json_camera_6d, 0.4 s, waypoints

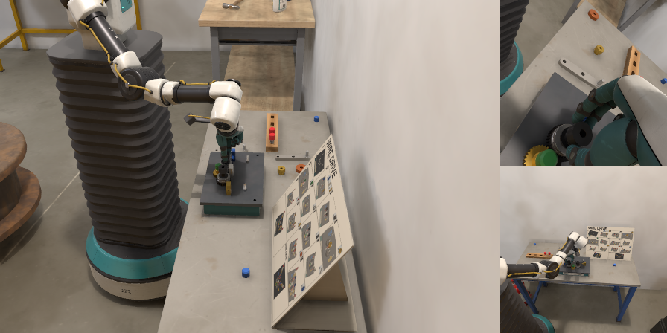R -77 -38 1440, 0 82 57, 4 -56 82, 24, tips 15 26 125, 24 65 126, 6 65 126, -10 40 66, -21 39 60. Base. Camera 1696, 0 -82 -57
{"arm": {"position": [-0.077, -0.038, 1.440], "rotation": [-0.999, -0.024, 0.035, 0.042, -0.565, 0.824], "gripper": 0.024, "thumb": [0.015, 0.026, 0.125], "index": [0.024, 0.065, 0.126], "middle": [0.006, 0.065, 0.126], "ring": [-0.010, 0.040, 0.066], "little": [-0.021, 0.039, 0.060]}, "base": [0.000, 0.000, 0.000]}

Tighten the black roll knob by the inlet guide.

{"arm": {"position": [-0.077, -0.038, 1.440], "rotation": [-0.832, -0.316, 0.456, 0.554, -0.465, 0.690], "gripper": 0.007, "thumb": [0.016, 0.037, 0.122], "index": [0.023, 0.059, 0.124], "middle": [0.006, 0.061, 0.123], "ring": [-0.010, 0.040, 0.063], "little": [-0.021, 0.039, 0.057]}, "base": [0.000, 0.000, 0.000]}
